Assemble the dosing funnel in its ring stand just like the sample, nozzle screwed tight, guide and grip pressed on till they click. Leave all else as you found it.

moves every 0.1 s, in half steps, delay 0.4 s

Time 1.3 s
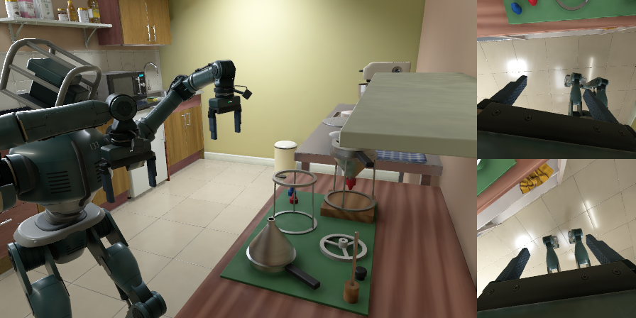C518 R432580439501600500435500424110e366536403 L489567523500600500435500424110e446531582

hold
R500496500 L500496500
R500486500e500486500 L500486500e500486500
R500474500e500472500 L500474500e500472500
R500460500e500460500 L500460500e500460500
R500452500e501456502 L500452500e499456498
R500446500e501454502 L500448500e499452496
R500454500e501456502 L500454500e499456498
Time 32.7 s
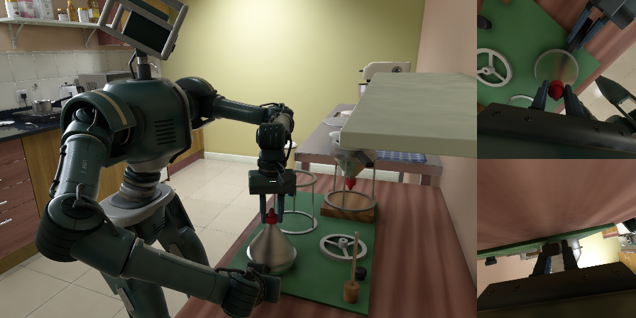C518 R513625410526550583405500531021e432561361 L518599430500600499400500509029e532550504

L501498502500538500500
L501498502500542500500
L501498502502568499500
L502498499502592499500
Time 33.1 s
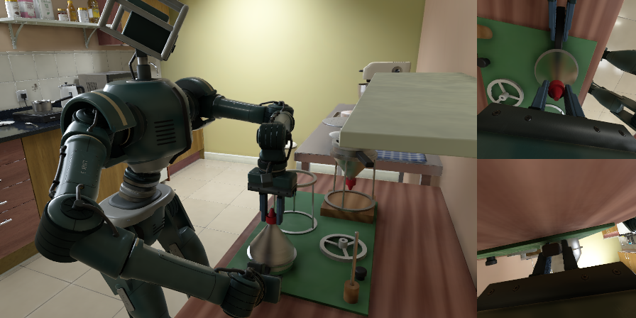C518 R513625410526550583405499531021e432561361 L518599430500600500413500549029e532548504

L502498499500580500500
L502498501499554498500e501488498
L501498502499542498500
L501498502500538500500
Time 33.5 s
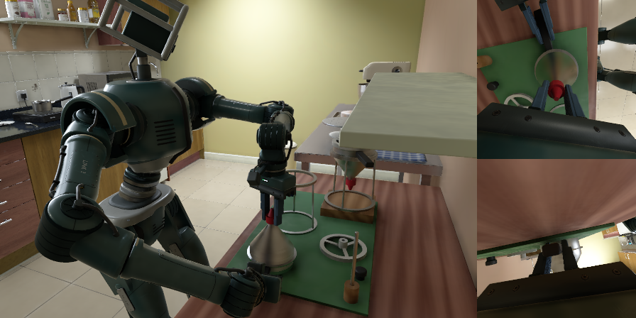C518 R513625410526550583405499531021e432561361 L518599430500600500440500580029e532548504

L502498501502538499500
L502498499502542499500
L502498499500568500500
L502498501500596500500
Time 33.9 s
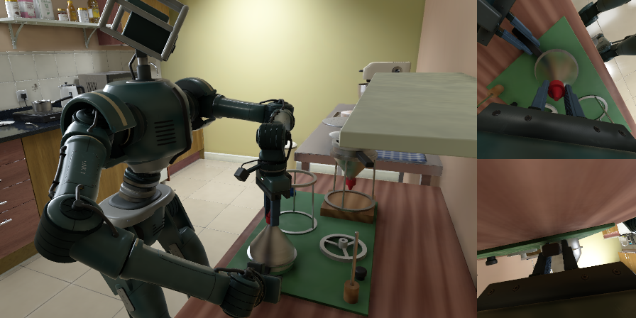C518 R513625410527550582405500531021e432561361 L518600430500600499477501597029e532547504

L501498502500612500500e501492502
L500498500499614498500
L500498500499614498500
L502498499500614500500
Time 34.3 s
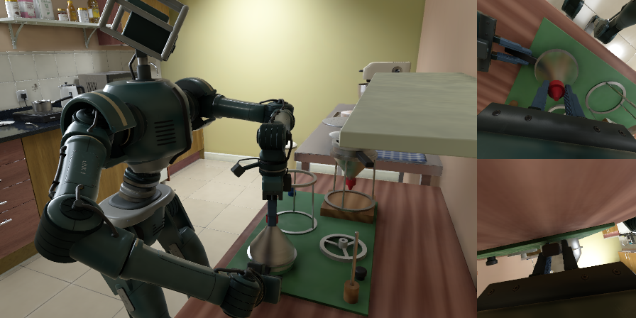C518 R513625410526550583405499531021e432561361 L518600430500600500519500598029e532546504

L502496499500616500500e502486499
L500496500500608500500
L500496500500570500500
hold
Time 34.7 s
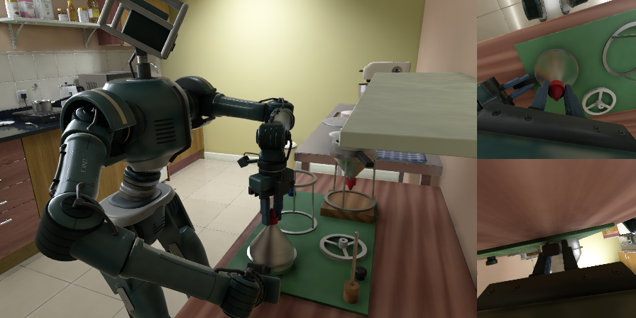C518 R513625410527550583405500531021e432560361 L518600430500600500585500553029e532546504

hold
L500498500499500498500
hold
hold
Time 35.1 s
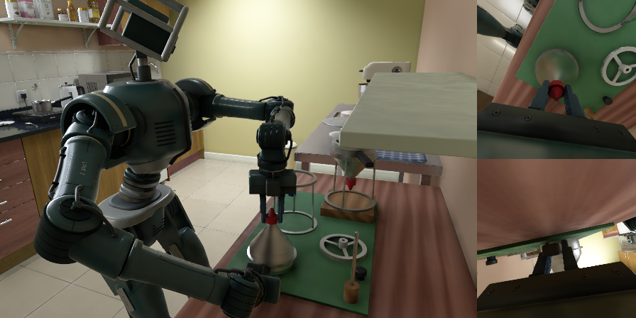C518 R513624410527550583405499531021e432561361 L518599430500600500600500494029e532544504

L502500499500500500510
hold
hold
L498502501500492500500
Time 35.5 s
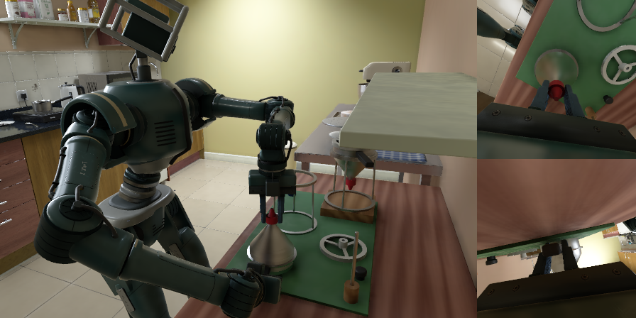C518 R513624410527550583405500531021e432561361 L518599430500600500600500494029e532544504

L498502501500454500500
L500500500500412500500
L500500500499390498500
L501500502499384498500e500502500
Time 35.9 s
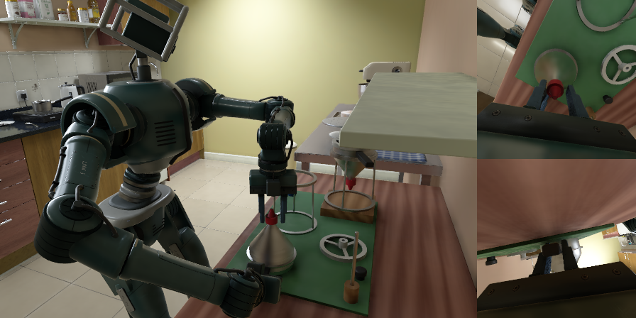C518 R513625410526550582405500531021e432561361 L518599430500600500600500494039e532544504

L501500502500384500500
L500500500500384500500
L500502500500384500500
L500500500500384500500e499502498
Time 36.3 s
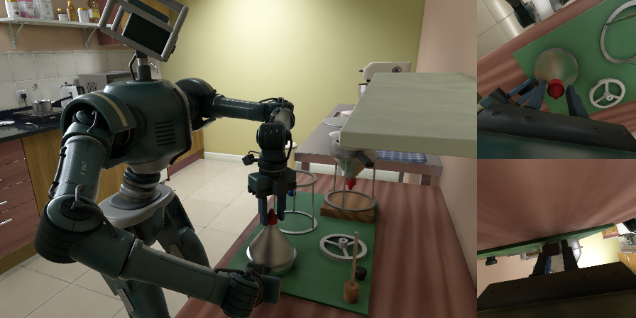C518 R513625410526550582405500530021e432561361 L518600430501600500585500553039e532545504

L500500500500384500500
L500500500500384500500
L500500500500386500500
L500500500502384499500e498504499
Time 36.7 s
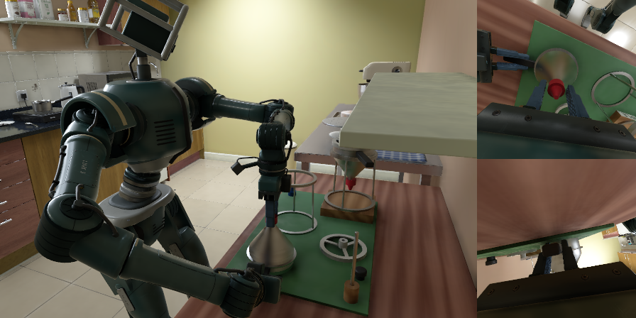C518 R513625410526550582405500530021e432561361 L518600430500600500517500599039e532547504

L500500500500384500500
L500500500500384500500
L500500500500386500500e500506500
L500500500500386500500
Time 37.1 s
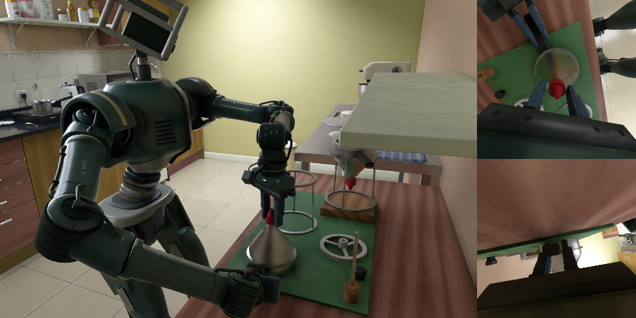C518 R513625410526550582405500530021e432561361 L518599430500600500438500579039e532548504

L500500500500384500500
L500500500502384499500
L500500500502384499500e498508499
L500500500499386498500
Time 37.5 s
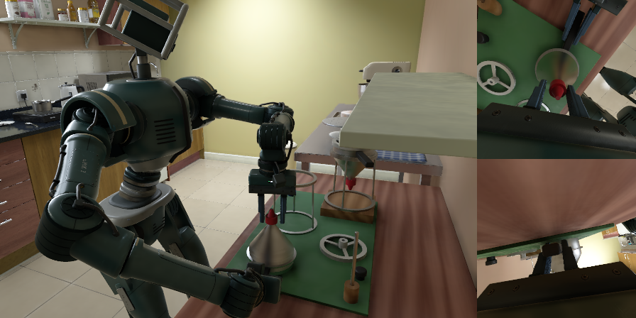C518 R513625410526550583405500530021e432561361 L518600430500600500400500507039e532549504

L500500500499384498500
L498500501500384500500e498510501
L500500500500384500500
L500500500500386500500
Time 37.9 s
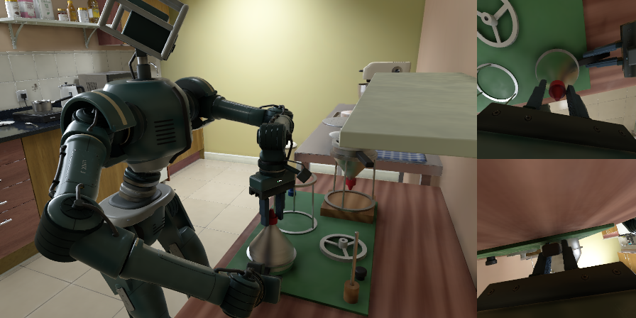C518 R513625410526550583405500530021e432561361 L518600430500600500428500431039e531551504

L500502500500386500500e498510499
L500502500499384498500
L500500500499384498500
L498500501500392500500
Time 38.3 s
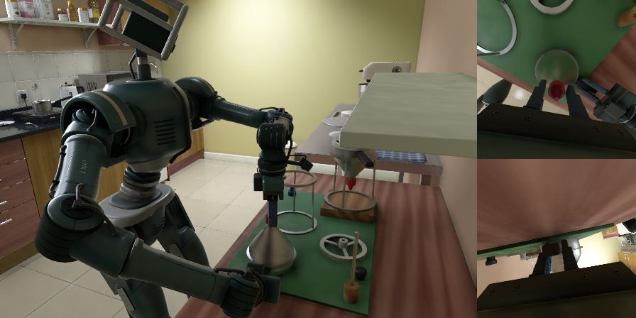C518 R513625410526550582405500530021e432561361 L518599430500600500503500400039e531553504

L500500500500430500500
L500500500
L500500500500496500500
L501500502500500500487
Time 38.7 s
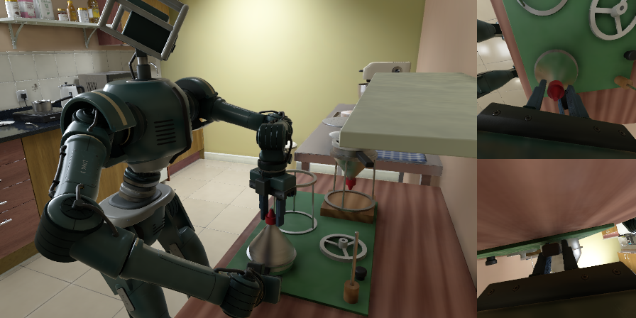C518 R513625410526550582405500530021e432561361 L518599430500600500576500435039e530556504

hold
hold
hold
hold
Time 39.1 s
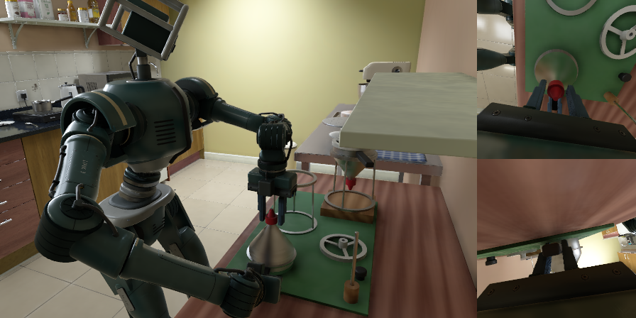C518 R513625410526550582405500530021e432561361 L518600430500600500588500452039e529558503

L500500500500500500495
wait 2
L500500500500546500500
L502500499500592500500e504484501
L500500500500614500500
L500500500500616500500
